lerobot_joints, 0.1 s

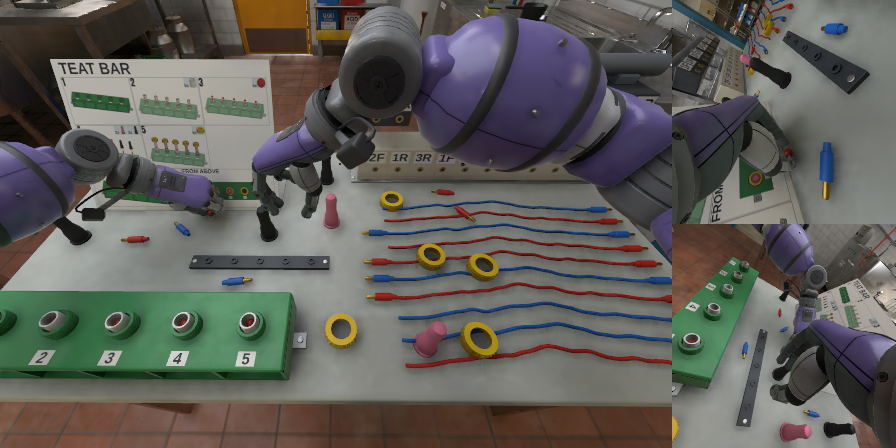R joints 112 28 -75 110 82 -66 7, 449 66 966, 0 1 -100, 27 96 1, 32, tips 15 24 124, 24 71 125, 7 71 125, -10 40 66. L joints 95 60 -76 79 116 -53 -95, 578 282 815, 37 0 -93, 0 100 0, 8, tips 15 -31 124, 15 -64 125, 6 -44 74, -10 -40 66. Torso joints 371. Base. Head 0 50. Camera 181 0 1245, 64 0 -77, 0 -100 0
{"right_j1.pos": 112.2, "right_j2.pos": 27.8, "right_j3.pos": -75.0, "right_j4.pos": 110.5, "right_j5.pos": 82.2, "right_j6.pos": -65.8, "right_j7.pos": 7.4, "right_grip.pos": 33, "right_thumb_x.pos": 15.3, "right_thumb_y.pos": 23.7, "right_thumb_z.pos": 124.0, "right_index_x.pos": 24.0, "right_index_y.pos": 70.6, "right_index_z.pos": 125.1, "right_middle_x.pos": 6.6, "right_middle_y.pos": 70.8, "right_middle_z.pos": 125.4, "right_ring_x.pos": -9.8, "right_ring_y.pos": 40.3, "right_ring_z.pos": 66.1, "left_j1.pos": 94.9, "left_j2.pos": 59.8, "left_j3.pos": -75.8, "left_j4.pos": 78.7, "left_j5.pos": 115.6, "left_j6.pos": -53.2, "left_j7.pos": -94.5, "left_grip.pos": 9, "left_thumb_x.pos": 14.6, "left_thumb_y.pos": -30.7, "left_thumb_z.pos": 124.5, "left_index_x.pos": 15.4, "left_index_y.pos": -64.2, "left_index_z.pos": 125.1, "left_middle_x.pos": 6.4, "left_middle_y.pos": -43.9, "left_middle_z.pos": 73.8, "left_ring_x.pos": -9.9, "left_ring_y.pos": -40.3, "left_ring_z.pos": 65.6, "t1.pos": 370.6, "forward.pos": 0.0, "left.pos": 0.0, "turn_left.pos": 0.0, "pan.pos": 0.0, "tilt.pos": 49.9}

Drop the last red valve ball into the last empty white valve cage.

{"right_j1.pos": 112.2, "right_j2.pos": 27.8, "right_j3.pos": -75.0, "right_j4.pos": 110.5, "right_j5.pos": 82.2, "right_j6.pos": -65.8, "right_j7.pos": 7.4, "right_grip.pos": 33, "right_thumb_x.pos": 15.4, "right_thumb_y.pos": 23.6, "right_thumb_z.pos": 124.0, "right_index_x.pos": 24.0, "right_index_y.pos": 70.7, "right_index_z.pos": 125.1, "right_middle_x.pos": 6.6, "right_middle_y.pos": 71.4, "right_middle_z.pos": 125.4, "right_ring_x.pos": -9.8, "right_ring_y.pos": 40.4, "right_ring_z.pos": 66.1, "left_j1.pos": 94.8, "left_j2.pos": 59.7, "left_j3.pos": -75.8, "left_j4.pos": 78.6, "left_j5.pos": 115.7, "left_j6.pos": -53.2, "left_j7.pos": -94.6, "left_grip.pos": 3, "left_thumb_x.pos": 14.6, "left_thumb_y.pos": -35.7, "left_thumb_z.pos": 124.4, "left_index_x.pos": 15.4, "left_index_y.pos": -60.2, "left_index_z.pos": 125.1, "left_middle_x.pos": 6.4, "left_middle_y.pos": -43.9, "left_middle_z.pos": 73.8, "left_ring_x.pos": -9.9, "left_ring_y.pos": -40.3, "left_ring_z.pos": 65.7, "t1.pos": 370.6, "forward.pos": 0.0, "left.pos": 0.0, "turn_left.pos": 0.0, "pan.pos": 0.0, "tilt.pos": 49.9}
